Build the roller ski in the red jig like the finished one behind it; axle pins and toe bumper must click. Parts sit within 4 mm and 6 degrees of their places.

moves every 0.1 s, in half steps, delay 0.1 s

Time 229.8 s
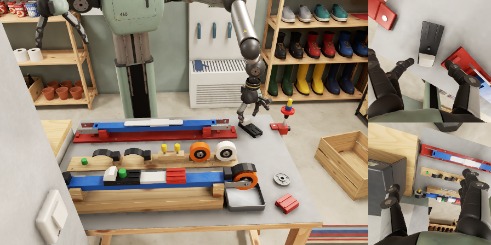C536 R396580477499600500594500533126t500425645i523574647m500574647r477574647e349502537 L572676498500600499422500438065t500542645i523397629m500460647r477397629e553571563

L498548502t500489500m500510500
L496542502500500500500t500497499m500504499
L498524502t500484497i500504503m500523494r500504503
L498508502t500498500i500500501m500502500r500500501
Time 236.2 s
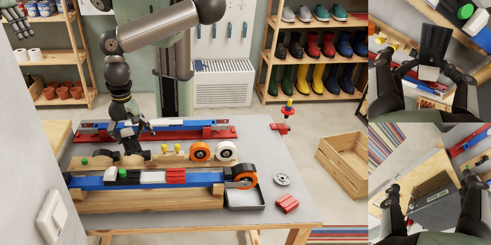C536 R340580504500600501589500454126t500425645i523574647m500574647r477574647e352502580 L449644430500600500420500441041t500531644i523422645m500471646r477422645e514547451

L435508600500444500500e446504500
L435508602500442500500e436498504
L435508598500442500500e428498508
L433508600500442502500e426504510
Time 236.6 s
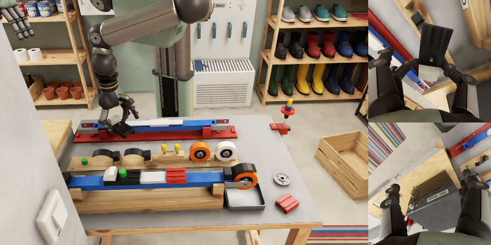C536 R340580504500600501589501454126t500425645i523574647m500574647r477574647e352502580 L434646452500600500452500412041t500530644i523422645m500471646r477422645e501546452

L435508598500444502500e422500516
L435510600500442500500e415504520
L435514600500442500500e415518522
L439522594500446500500e415520528
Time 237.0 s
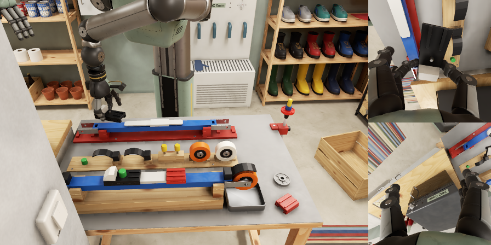C536 R340580504500600501589500454126t500425645i523574647m500574647r477574647e352502579 L419649473500600500493500400041t500530644i523422645m500471646r477422645e483548456

L454548573500458502500e425524528
L471570549500470502500e441542520
L487566526
L500544506502496502500
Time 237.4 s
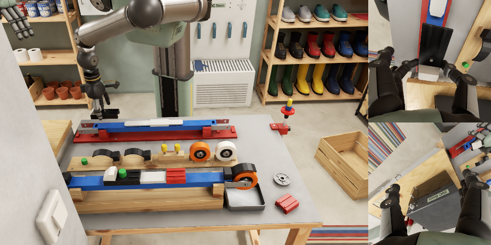C536 R340580504500600501589500454126t500425645i523574647m500574647r477574647e352502579 L411662485500600500516500401041t500530644i523422645m500471646r477422645e470555461

L504528498
L504516500
L502506502
L502500502
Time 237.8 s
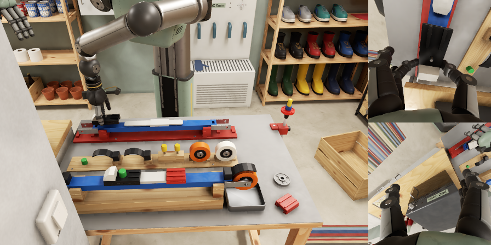C536 R340580504500600501589500454126t500425645i523574647m500574647r477574647e352502579 L411666485500600500516500401041t500530644i523422645m500471646r477422645e470558461

hold
hold
hold
hold
hold
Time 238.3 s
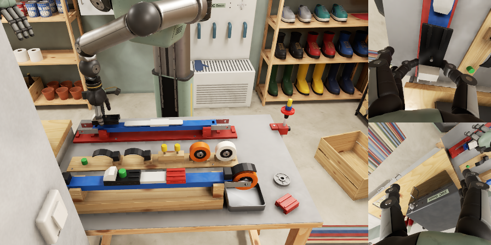C536 R340580504500600501589500454126t500425645i523574647m500574647r477574647e352502579 L411666485500600500516500401041t500530644i523422645m500471646r477422645e470558460

hold
hold
L506510498504502498500
L512522496510504498500
L516522496
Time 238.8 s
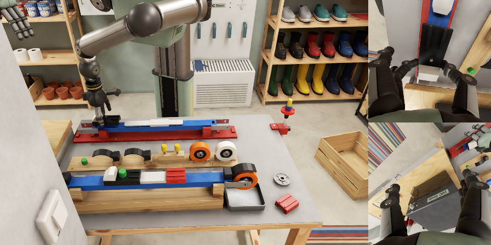C536 R340580504500600501589500454126t500425645i523574647m500574647r477574647e352502579 L412669485501600504515504401041t500530644i523422645m500471646r477422645e471560460

L520516499
L524506503
L526500505502500500500
L518500503
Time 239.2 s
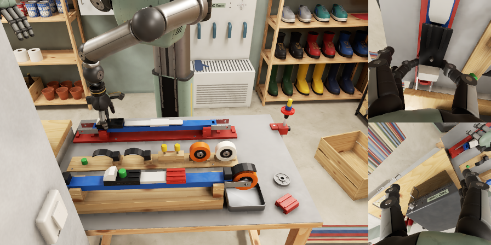C536 R340580504500600501589500454126t500425645i523574647m500574647r477574647e352502580 L416671484501600505514505401041t500530644i523422645m500471646r477422645e475562458

hold
L504500500
hold
L508500502
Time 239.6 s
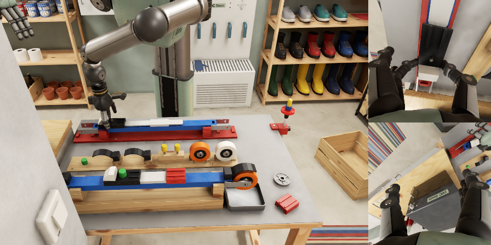C536 R340580504500600501589500454126t500425645i523574647m500574647r477574647e352502579 L417671484501600506514505401041t500530644i523422645m500471646r477422645e475562458

L530500503
L552500502
L568500502e547490481
L572498504
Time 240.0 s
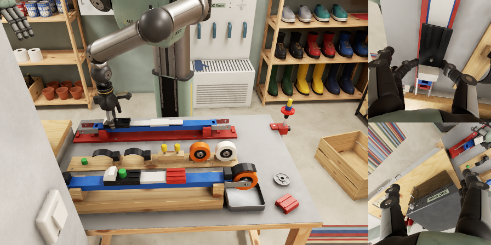C536 R340580504500600501589500454126t500425645i523574647m500574647r477574647e352502579 L425671485501600505514505401041t500530644i523422645m500471646r477422645e482561455

L572498504t500472491m500542480
L568500504500500500500
L554498502
L540498501
